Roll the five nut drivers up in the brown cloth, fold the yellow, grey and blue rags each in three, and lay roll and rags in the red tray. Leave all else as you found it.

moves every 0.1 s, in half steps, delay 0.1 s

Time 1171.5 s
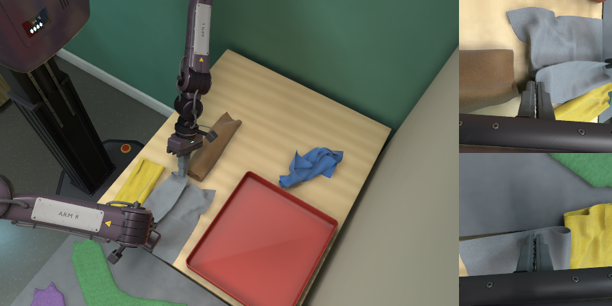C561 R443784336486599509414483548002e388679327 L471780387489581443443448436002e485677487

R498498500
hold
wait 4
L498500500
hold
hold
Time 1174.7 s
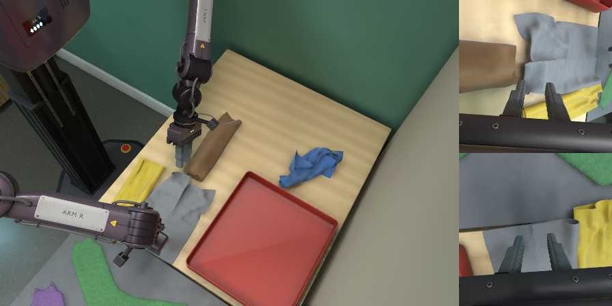C561 R449776332487599508414485548032e391676326 L472770391492585447453450427027e488672492

R506492498496502496500 L508490496518470510500
R506492500496500496500 L510490494516470510500
R504492500498500496500 L512492494518470510503
R504492500498500494500 L512492492518470510500
R504494498496500494500 L514492490518470510504
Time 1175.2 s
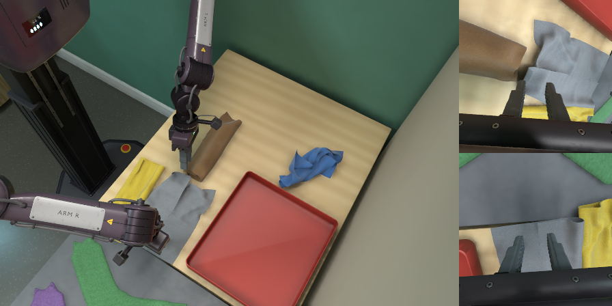C561 R451774332491599506414490549032e389675325 L474768389497592460481460410027e488673486

R504496500496500496500 L514492490518470510500
R504496500498502496500 L514494492518470510500
R504496500498502496500 L514496492516472510500
R504496500496500496503 L514496490516472510500
R506496500496500496500 L514496492518470510500
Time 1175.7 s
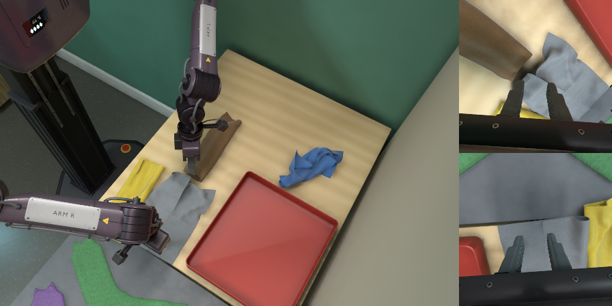C561 R453773331496600503414495550032e387675324 L479766386497597474511475404031e487674475

R506496500496500494500 L514496492518470510503
R506498500496500494500 L514496492516470508500
R506498500496500494500 L512498494512468504500
R508498498496500494500 L510498494506466498500
R508498498496500494500 L510500494504466494500e496498482
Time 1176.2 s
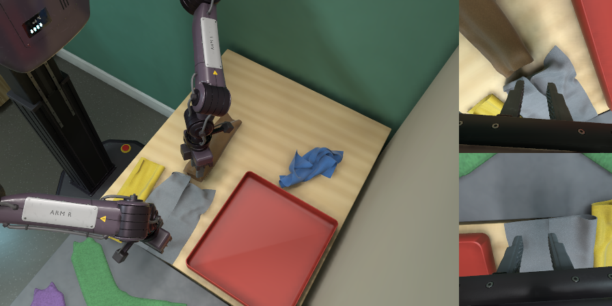C561 R455773330501600499414501550035e386675323 L483766383494599487541491409031e485675463

R508498500496500494500 L510500494502466492500
R510498498496500494500 L510500492502464492500
R512498496496500494500 L508502492502464494500
R512498496496500492500 L510502492500466492500
R510498498496500492500 L510500492500468492500
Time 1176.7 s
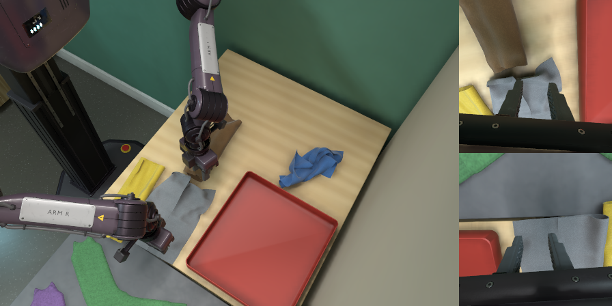C561 R458773329506600496414508550035e385675323 L486766381504599490568490427034e484676460

R510498500496500494500 L508500494502470494500
R508498500496500496500 L504502496502476494500
R506498500e508494500 L504502496500484496500
R502498500498500498500
hold
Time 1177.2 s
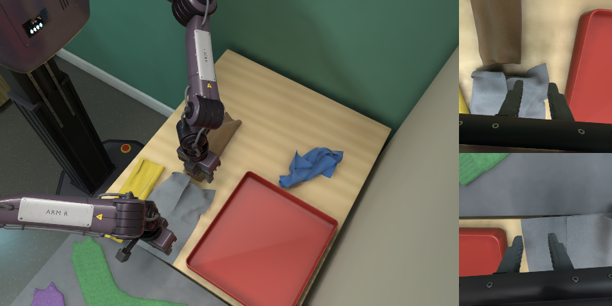C561 R460773328511599493414513550035e384675323 L488767379511599493583487446034e481677456

hold
hold
hold
R500500502 L500502500500496500500
R504502500502500502500 L504508498500494502500
R506506498504500504500 L506514494502490504500
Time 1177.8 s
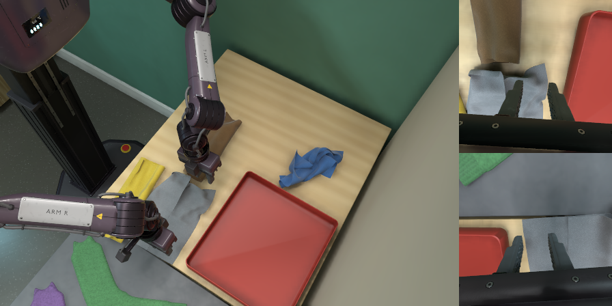C561 R461774328512599493414514550035e384674322 L488768378511599493584487448034e481677455

R510510496504500506500 L508518492504486506500
R510512494504500506500 L506522492502486506500
R510512496504500506500 L506524494502486506500
R508514498502500506500 L506524496502484506500
R506516500504500506500 L504524494502484508500
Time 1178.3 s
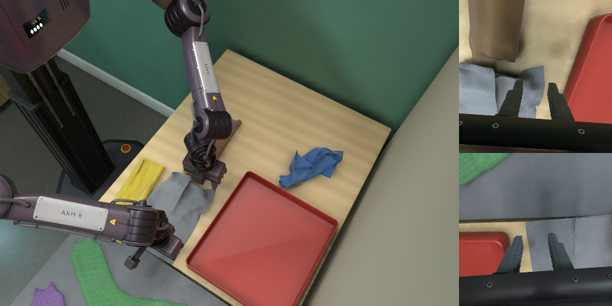C561 R464777326506600497414507550035e391675326 L491774376506600497591493459034e477678449

R502516498504500508500 L504526496504484508500
R502516500504500506500 L502526498504484506500
R500518502502500504500 L500524500502488504500
R498518502 L498524504500494502500
R498518502500500502500 L498524506
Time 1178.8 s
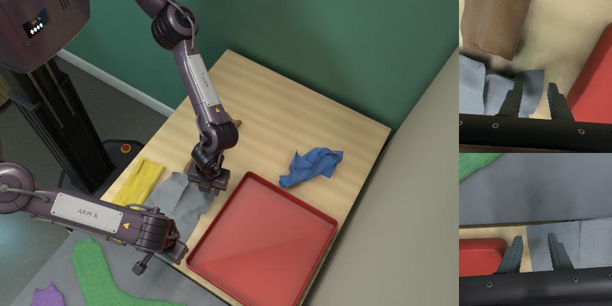C561 R465783325501600500414500550035e399677331 L492782374500600500596500471034e470678438

R498518504 L498522504
R498514504 L498518504
R498510502 L498510506
L496502506
L496498506500498500500
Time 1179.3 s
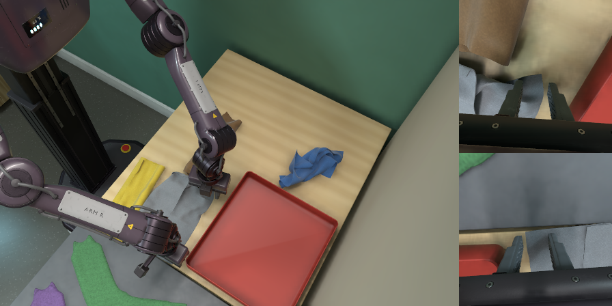C561 R465787325500600500414500550035e402678335 L492787374500600500596500472034e465679433

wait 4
R498496504
hold
hold
hold
R498498504
R498500504 L496498506
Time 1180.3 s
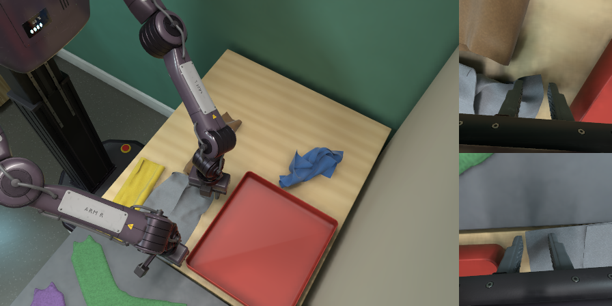C561 R465787325500600500414500550035e401678335 L492787374500600500596500472034e464678432

R496504504 L496500506
R496504504 L496502506
R498504504500500500495 L496502506498500500495
R496504504 L494500508
R494504504500500500491 L492500508500500498491
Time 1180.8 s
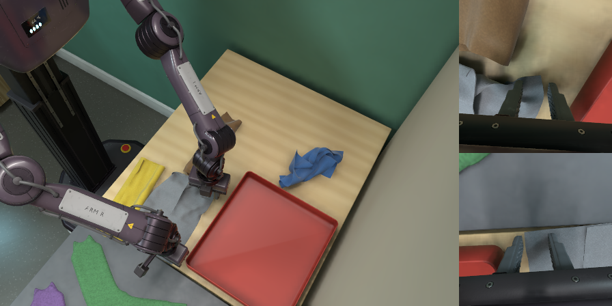C561 R465788326500600500414500550035e402679336 L492788374500600500596500472034e462678430

R494504506 L492500508
R494504504500500498495 L492500508500500500492
R492504506
R494502504500502500496 L494502506500500500496
R492504506 L492502508
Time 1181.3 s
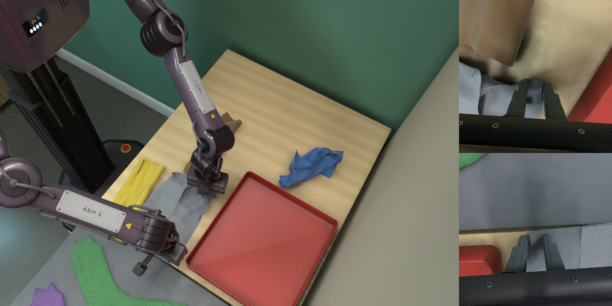C561 R463788326500600501414500550018e401679335 L490788374500600500596500472018e464679433

R494504506498500500496 L492502508500500498496
R492504506 L492504508
R492502506500500498493 L492504508500500500493
R490504506502500498494 L490504508500500500493
R490504506500500500495 L492504508
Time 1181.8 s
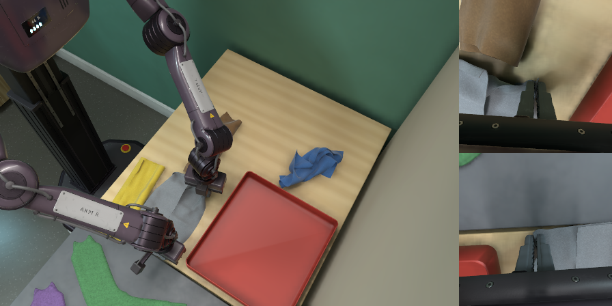C561 R462788327500600500414500551004e399679334 L489788375500600500596500472004e465680435

R488504506 L488504510
R490504506
L492506508
hold
hold
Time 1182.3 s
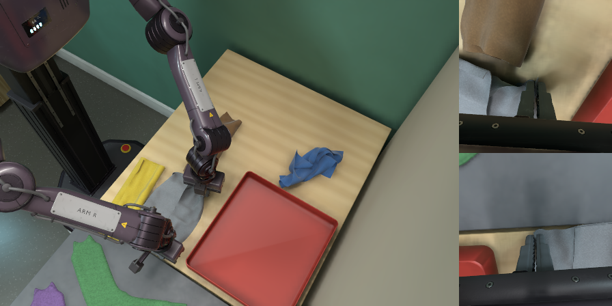C561 R462788328500600500414500551002e398679333 L488788375501600500596499472004e467681437

R494506504
L494504508
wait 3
R494504504
R494502504 L496502506
R494500502 L496500506500500502500
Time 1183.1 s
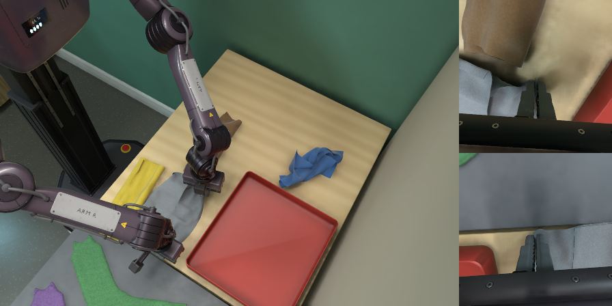C561 R461788328500600500414500551002e397679333 L488788375501600500596499472004e467681438

R496498502 L496496506
R496496504 L496494506
R496494504 L496494506500502500500
R498492502502498500500 L496494506
hold
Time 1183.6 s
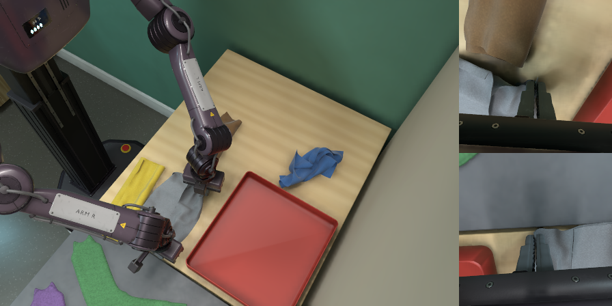C561 R461787328500600500414500551002e397679332 L488787375500600500596500472003e468681438

R498496502500500500500 L498494504
R498498504
hold
hold
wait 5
L498496508
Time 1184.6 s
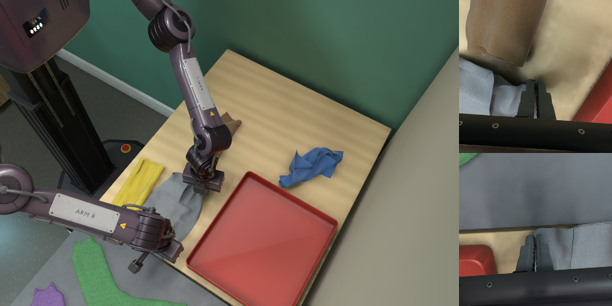C561 R461787328500600501414500550002e397679332 L488787375500600500596500472003e468681439

hold
hold
hold
hold
R498494502 L500494504
R498490502 L500490504500504500500
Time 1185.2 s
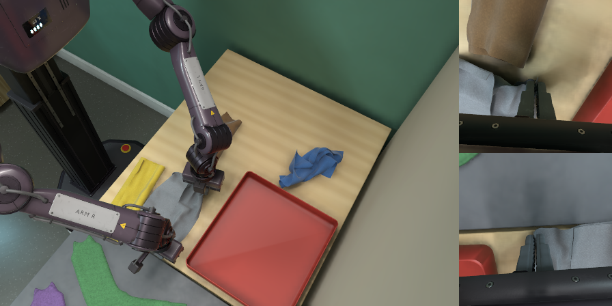C561 R461787328500600501414500550002e397679332 L487786376500600500596500471003e468681440

R496484500 L502486506500506500500
R496482500 L502482508498508500500
R496480502 L502480508498508500500
R496478502 L502478506500510500500
R496478502500500502500 L502478506500510502500
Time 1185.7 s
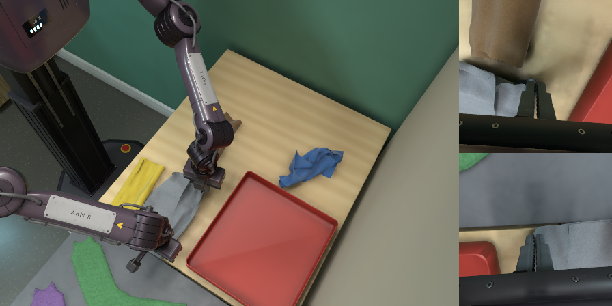C561 R460783328500600501414500550002e395678330 L488783377500600500594500465003e471681443

R494480502 L500478508502510504500
R492480504500500504500 L500480510502510504500
R492480504502500506500 L496480510502510504500
R490480506504500506500 L494480512502508506500
R488482506504502506500 L494480512504508506500
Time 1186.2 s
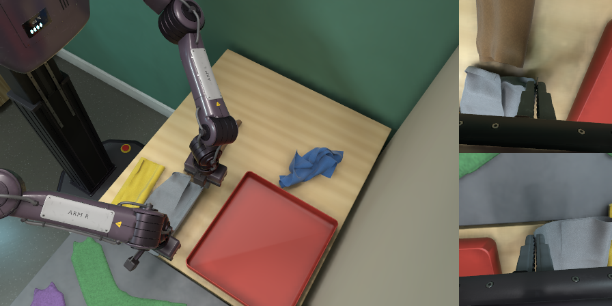C561 R459778328497600502414496550002e394676328 L488777378496600501590504457003e474679444

R488482506 L494482512504510504500
R486484506502500504500 L492484512502508504500
R488488506502500504500 L492488512502506504500
R492490506 L496490512502504502500
R496494502500500502500
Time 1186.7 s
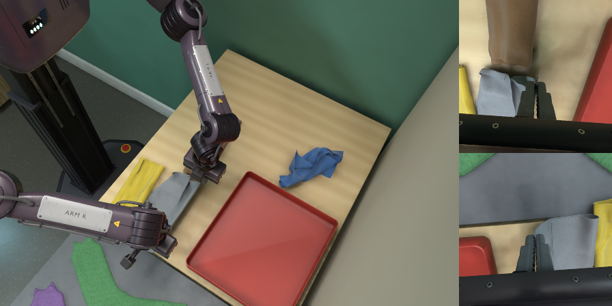C561 R457774329493600505414492551002e394675327 L487773380492600504586509450003e475677444

hold
hold
hold
R494494502496500498500 L498494506500500496500
R492490504494500494500 L496490508498500494500
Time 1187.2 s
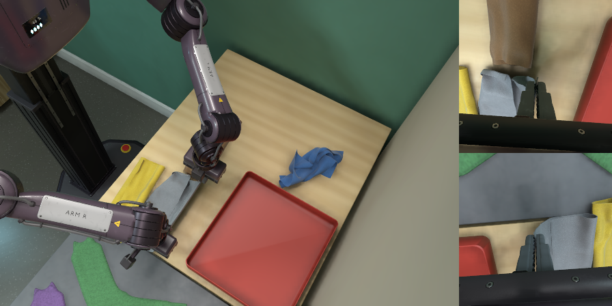C561 R456774329493600505414491551002e394675327 L487773380492600504586509450003e476677444

R488486504492500492500 L494486510494502490500
R486482506492500488500 L490482510492502486500
R486478508490502486500 L490480510492500484500
R486476508488502484500 L490478508490500484500
R486476506488502484500 L490476508490502484500
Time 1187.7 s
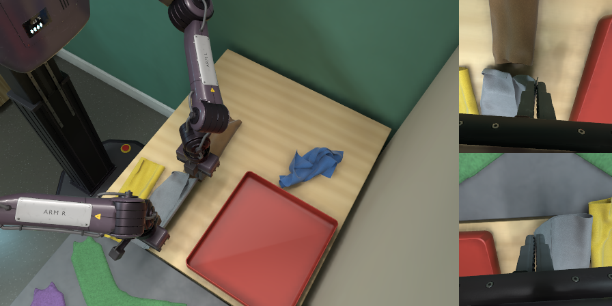C561 R454769331504600498414504551002e384674322 L485768381504600498586496449003e479679453

R486476508490502484500 L488476510490502484500
R486474508490502484500 L488478510490502484500
R484476508488502484500 L490478510490502484500
R486478506488502484500 L492478508492500484500
R488480506490500486500 L492480506492500484500
